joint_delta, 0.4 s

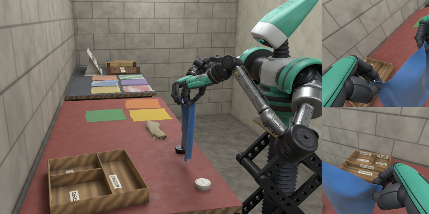R joints 71 74 -63 139 59 -47 76, 429 -88 275, 9 56 -82, 98 9 18, 0, tips 16 47 121, 21 57 126, 4 55 124, -13 52 122, -27 54 109. L joints 49 47 -22 132 64 -84 35, 438 103 324, 12 -28 -95, -88 42 -23, 0, tips 15 -45 122, 22 -57 125, 4 -54 124, -12 -51 122, -27 -52 109. Torso joints 278. Base. Camera 741 1238 641, -15 -95 -28, -99 16 0

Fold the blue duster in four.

R563466487493529411442500t502515493i499486494m500495498r500500500l500499500 L474520493537443478582500t502482492i498514494m500504498r500499500l500500500 T501 B500500500
